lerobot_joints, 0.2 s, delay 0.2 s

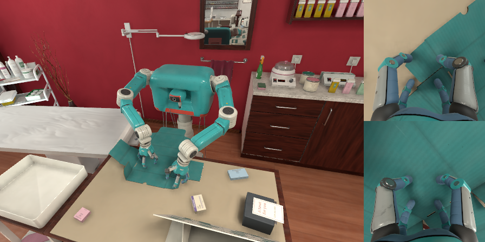R joints 91 17 -93 56 -80 73 -39, 541 -40 23, 0 -1 -100, 6 -100 1, 66, tips 0 -40 123, 39 0 123, 0 40 123, -39 0 123. L joints 76 34 -71 55 -85 66 -45, 624 157 33, 13 -31 -94, 21 -92 33, 66, tips 0 39 123, 40 0 123, 0 -40 123, -40 0 123. Torso joints 397. Base. Camera 1202 424 817, -78 -29 -56, -32 94 -4
{"right_j1.pos": 91.0, "right_j2.pos": 17.5, "right_j3.pos": -92.6, "right_j4.pos": 56.3, "right_j5.pos": -79.9, "right_j6.pos": 73.4, "right_j7.pos": -38.6, "right_grip.pos": 52, "right_thumb_x.pos": 0.0, "right_thumb_y.pos": -39.8, "right_thumb_z.pos": 122.7, "right_index_x.pos": 38.8, "right_index_y.pos": 0.0, "right_index_z.pos": 123.0, "right_middle_x.pos": 0.0, "right_middle_y.pos": 39.8, "right_middle_z.pos": 123.4, "right_ring_x.pos": -39.0, "right_ring_y.pos": 0.0, "right_ring_z.pos": 123.2, "left_j1.pos": 76.2, "left_j2.pos": 34.5, "left_j3.pos": -71.1, "left_j4.pos": 54.9, "left_j5.pos": -85.0, "left_j6.pos": 66.2, "left_j7.pos": -45.3, "left_grip.pos": 52, "left_thumb_x.pos": 0.0, "left_thumb_y.pos": 39.4, "left_thumb_z.pos": 122.8, "left_index_x.pos": 39.7, "left_index_y.pos": 0.0, "left_index_z.pos": 123.4, "left_middle_x.pos": 0.0, "left_middle_y.pos": -40.1, "left_middle_z.pos": 122.5, "left_ring_x.pos": -39.7, "left_ring_y.pos": 0.0, "left_ring_z.pos": 123.1, "t1.pos": 397.1, "forward.pos": 0.0, "left.pos": 0.0, "turn_left.pos": 0.0}

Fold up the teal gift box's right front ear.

{"right_j1.pos": 90.3, "right_j2.pos": 16.9, "right_j3.pos": -92.7, "right_j4.pos": 55.3, "right_j5.pos": -79.8, "right_j6.pos": 73.2, "right_j7.pos": -39.2, "right_grip.pos": 52, "right_thumb_x.pos": 0.0, "right_thumb_y.pos": -40.0, "right_thumb_z.pos": 123.0, "right_index_x.pos": 45.2, "right_index_y.pos": 0.0, "right_index_z.pos": 124.1, "right_middle_x.pos": 0.0, "right_middle_y.pos": 39.1, "right_middle_z.pos": 123.6, "right_ring_x.pos": -42.1, "right_ring_y.pos": 0.0, "right_ring_z.pos": 123.3, "left_j1.pos": 75.2, "left_j2.pos": 34.4, "left_j3.pos": -69.6, "left_j4.pos": 55.2, "left_j5.pos": -84.0, "left_j6.pos": 64.4, "left_j7.pos": -45.9, "left_grip.pos": 53, "left_thumb_x.pos": 0.0, "left_thumb_y.pos": 39.6, "left_thumb_z.pos": 122.8, "left_index_x.pos": 40.1, "left_index_y.pos": 0.0, "left_index_z.pos": 123.4, "left_middle_x.pos": 0.0, "left_middle_y.pos": -40.5, "left_middle_z.pos": 123.5, "left_ring_x.pos": -40.3, "left_ring_y.pos": 0.0, "left_ring_z.pos": 123.3, "t1.pos": 396.5, "forward.pos": 0.0, "left.pos": 0.0, "turn_left.pos": 0.0}
